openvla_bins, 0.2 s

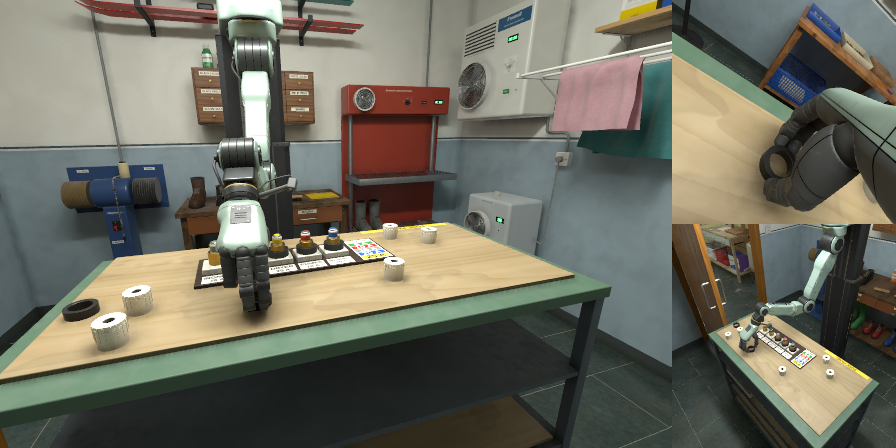R -139 122 561, 2 96 27, 19 26 -95, 43, tips 20 25 148, 31 87 150, 8 87 149, -13 49 75. Base. Camera 300, -2 -96 -27

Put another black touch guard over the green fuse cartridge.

127 111 126 128 128 128 61 128 128 128 128 128 128 128 128 128 128 128 127 128 128 128
